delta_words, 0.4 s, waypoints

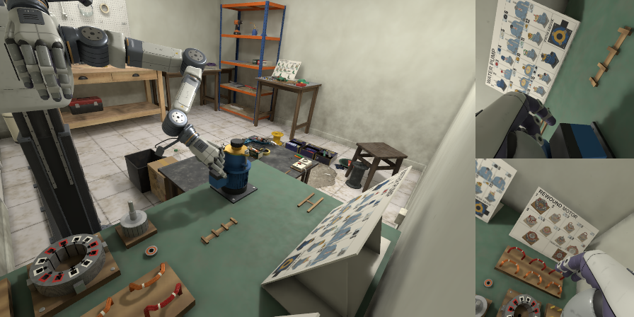R -354 108 463, 1 100 0, 59 0 -81, 96, tips 15 -12 123, 21 106 124, 4 106 125, -13 107 122, -28 104 102. L -46 418 662, 44 85 29, -67 10 73, 44, tips 14 -6 124, 15 -86 125, 6 -43 69, -10 -41 59, -22 -40 54. Base. Camera 537, 3 48 88, 100 -6 0

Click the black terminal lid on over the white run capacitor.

R right 0r500500500 L left 8 up 17 near 6 close 3t502497500i499501500m500500505r500501506l501501505 B500500500
